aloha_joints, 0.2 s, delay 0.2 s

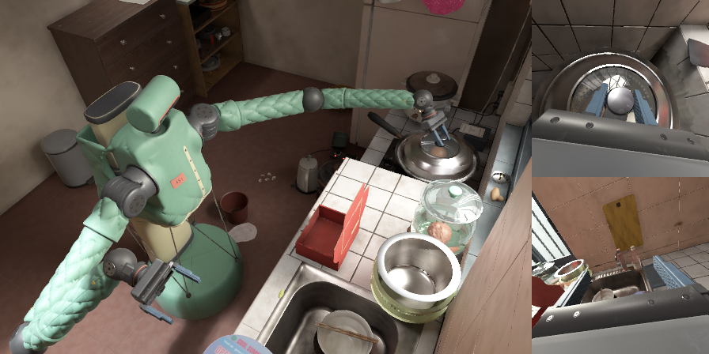R joints -2 71 39 138 51 -59 -135, 601 -501 579, 100 3 -7, 3 -100 -8, 110. L joints 72 58 -56 51 -85 60 -35, 999 767 264, 67 -23 -71, -33 -94 0, 43. Torso joints 462. Base. Camera 1101 -789 1537, -40 57 -72, 86 51 -7
[1.258, 1.014, -0.970, 0.898, -1.485, 1.044, -0.616, 0.39, -0.035, 1.242, 0.686, 2.407, 0.885, -1.027, -2.363, 1.00, 0.462, 0.000, 0.000, 0.000]

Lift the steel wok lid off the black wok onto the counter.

[1.332, 1.028, -0.975, 0.935, -1.517, 1.111, -0.556, 0.30, -0.035, 1.239, 0.689, 2.408, 0.887, -1.028, -2.366, 1.00, 0.462, 0.000, 0.000, 0.000]
